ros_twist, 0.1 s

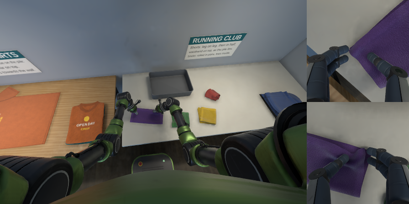R 522 -110 841, 29 0 -96, 14 -99 4, 37, tips 0 -28 146, 12 27 147, -12 27 147. L 561 110 841, 34 0 -94, -81 -51 -29, 38, tips 0 28 145, 12 -27 147, -12 -27 146. Base. Camera 99 -7 1774, 48 -5 -88, -11 -99 0

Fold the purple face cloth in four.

right_twist: {linear: {x: -0.019, y: 0.027, z: 0.071}, angular: {x: 0.00, y: 0.10, z: -0.15}}
right_gripper: {position: 0.044}
right_thumb: {thumb_x: 0.000, thumb_y: -0.014, thumb_z: 0.000}
right_index: {index_x: 0.000, index_y: 0.009, index_z: 0.000}
right_middle: {middle_x: 0.000, middle_y: 0.018, middle_z: 0.000}
left_twist: {linear: {x: -0.013, y: 0.023, z: 0.072}, angular: {x: -0.01, y: 0.03, z: 0.15}}
left_gripper: {position: 0.043}
left_thumb: {thumb_x: 0.000, thumb_y: 0.000, thumb_z: 0.000}
left_index: {index_x: 0.000, index_y: -0.017, index_z: 0.000}
left_middle: {middle_x: 0.000, middle_y: -0.011, middle_z: 0.000}
cmd_vel: {linear: {x: 0.000, y: 0.000}, angular: {z: 0.00}}
